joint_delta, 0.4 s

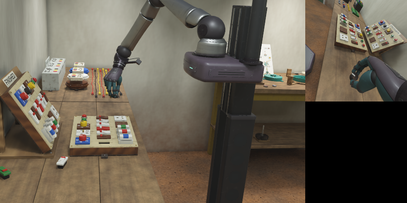R joints 58 69 9 77 32 53 -136, 428 -314 93, 0 -1 -100, 54 84 -1, 19, tips 15 28 124, 24 62 126, 6 62 125, -10 41 57, -22 41 52. Torso joints 849. Base. Camera 549 1355 559, -18 -94 -28, -98 17 6

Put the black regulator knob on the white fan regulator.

R429464558628552363519485t502513497i498491497m500495499r499503498l500500500 B500500500
